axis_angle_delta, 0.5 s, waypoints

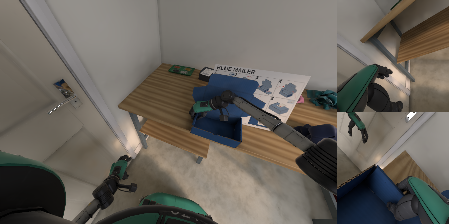R 565 -47 809, 11 7 -99, 3 100 8, 3, tips 17 40 123, 21 58 125, 6 56 123, -12 55 120, -27 54 109. L 254 292 646, 17 5 -98, -95 -26 -18, 77, tips 15 -13 124, 21 -106 124, 4 -106 126, -13 -107 121, -21 -38 54. Base. Head 12 42. Camera 121 17 1329, 66 15 -74, 21 -98 -2

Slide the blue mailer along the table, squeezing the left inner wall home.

right position: 0.0 0.0 0.2; rotation: 0.17 -0.62 0.77 0.1; gripper: 0.6; thumb: 0.0 -0.2 0.0; index: 0.0 0.2 0.0; middle: 0.0 0.1 0.0; ring: 0.0 0.2 0.0; little: 0.1 0.2 0.0
left position: 0.0 0.0 0.0; gripper: 7.7; thumb: 0.0 -0.1 0.0; index: -0.1 0.0 0.0; middle: -0.1 0.0 0.0; ring: 0.0 0.0 0.1; little: 0.0 0.0 0.0
base: 0.0 0.0 0.0
